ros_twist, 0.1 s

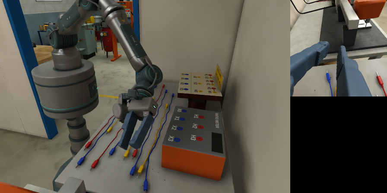R 435 -633 172, -28 -82 -49, -83 47 -32, 23. Base. Camera 503 -1032 532, -2 89 -46, 100 1 -2

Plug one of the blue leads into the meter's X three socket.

twist: {linear: {x: 0.010, y: 0.008, z: -0.007}, angular: {x: -0.13, y: 0.66, z: 0.95}}
gripper: {position: 0.023}
cmd_vel: {linear: {x: 0.000, y: 0.000}, angular: {z: 0.00}}
